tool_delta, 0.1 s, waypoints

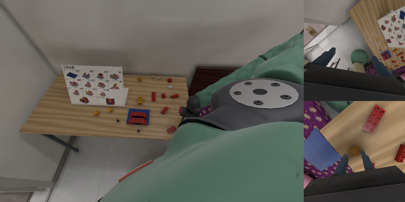R 237 783 390, 0 100 0, -93 0 38, 41. L -676 236 246, 0 100 0, 78 0 63, 110. Head -39 54. Camera 1552, 0 82 58, 100 0 0

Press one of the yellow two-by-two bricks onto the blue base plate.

R501501519500500501500 L500500500500500500500 E505499
